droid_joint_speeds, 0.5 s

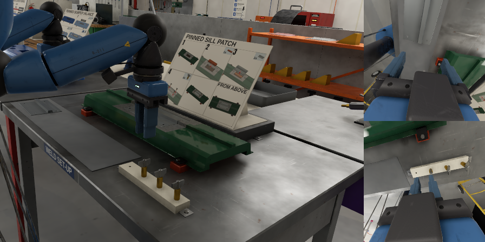R joints 18 -12 124 1 -112 -16, 337 -295 122, 1 1 -100, -2 -100 -1, 24. L joints 14 -13 125 0 -113 77, 337 279 127, 0 0 -100, 100 2 0, 94. Torso joints 822. Base. Camera -79 -893 399, 63 71 -32, 76 -64 7

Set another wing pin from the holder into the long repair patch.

[0.17, -0.08, -0.17, 0.00, 0.26, -0.23, 0.75, 0.00, 0.00, 0.00, 0.00, 0.00, 0.00, 0.00, 0.000, 0.000, 0.000, 0.000]
